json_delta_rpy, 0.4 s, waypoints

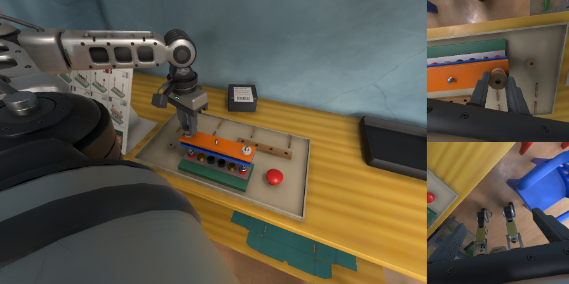R 393 -91 332, 0 0 -100, 0 -100 0, 110. L 284 440 154, 0 0 -100, -19 98 0, 27. Base. Head 53 45. Camera 89 65 507, 43 57 -70, 80 -60 0

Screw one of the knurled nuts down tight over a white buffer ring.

{"right": {"position": {"x": 0.0, "y": 0.3, "z": -0.4}}, "left": {"position": {"x": -1.2, "y": -0.2, "z": -1.0}, "rotation": {"roll": 0.0, "pitch": 0.0, "yaw": 10.7}, "grip": 0.36}, "base": {"forward": -0.6, "left": 0.0, "turn_left": 0.0}}
